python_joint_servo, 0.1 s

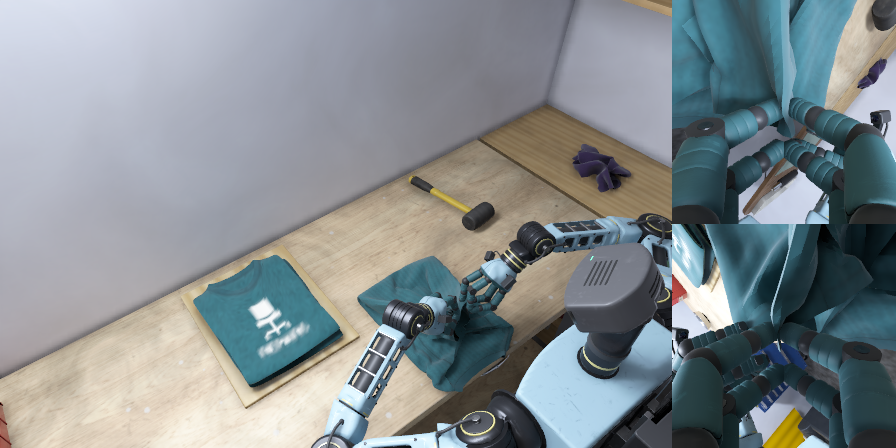R joints 70 64 -67 135 -80 52 9, 366 -37 1016, 10 75 -65, -52 -52 -68, 0, tips 18 -11 129, 19 4 127, -19 5 128, -19 -5 128. L joints 54 55 -51 133 -87 61 12, 374 22 1017, 9 -76 -65, 52 -52 68, 0, tips 19 9 129, 19 -6 128, -19 -5 128, -19 5 128. Torso joints 662. Base. Camera -96 610 2049, 61 -37 -71, -56 -83 -5
right.servo_j([1.215, 1.123, -1.165, 2.361, -1.394, 0.902, 0.162])
right.gripper.move(0.000)
right.move_thumb(0.018, -0.011, 0.129)
right.move_index(0.019, 0.004, 0.127)
right.move_middle(-0.019, 0.005, 0.128)
right.move_ring(-0.019, -0.005, 0.128)
left.servo_j([0.946, 0.965, -0.883, 2.320, -1.520, 1.064, 0.209])
left.gripper.move(0.000)
left.move_thumb(0.019, 0.009, 0.129)
left.move_index(0.019, -0.006, 0.128)
left.move_middle(-0.019, -0.005, 0.128)
left.move_ring(-0.019, 0.005, 0.128)
torso.move(0.662)
base.move(0.000, 0.000, 0.000)

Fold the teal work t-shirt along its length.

right.servo_j([1.179, 1.155, -1.183, 2.396, -1.416, 0.885, 0.089])
right.move_thumb(0.019, 0.010, 0.118)
right.move_index(0.019, -0.021, 0.110)
right.move_middle(-0.019, -0.020, 0.111)
right.move_ring(-0.019, 0.020, 0.111)
left.servo_j([0.910, 0.997, -0.900, 2.357, -1.547, 1.048, 0.149])
left.move_thumb(0.019, -0.009, 0.119)
left.move_index(0.019, 0.020, 0.111)
left.move_middle(-0.019, 0.020, 0.111)
left.move_ring(-0.019, -0.020, 0.111)
